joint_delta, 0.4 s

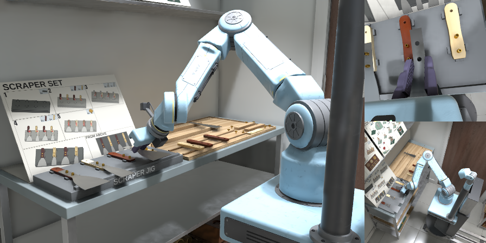R joints 29 53 63 134 71 -73 144, 539 116 65, 71 0 -71, 1 -100 0, 20. Torso joints 522. Base. Camera -248 843 363, 64 -74 -20, -76 -65 0

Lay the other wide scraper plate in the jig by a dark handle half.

R489508499500503487511480
